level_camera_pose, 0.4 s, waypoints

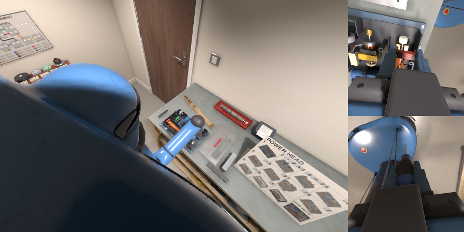R 234 931 -145, 0 100 0, 66 0 -75, 30. L 126 791 345, 0 100 -1, -71 0 -71, 36. Base. Head 44 56. Camera 1728, 0 83 56, 100 0 0
R558733214500600500566500425030 L532698336500600499429500429036 B500500500 E500500

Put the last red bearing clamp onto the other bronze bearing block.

R558733214500600500566500425000 L530698340500600500429500429001
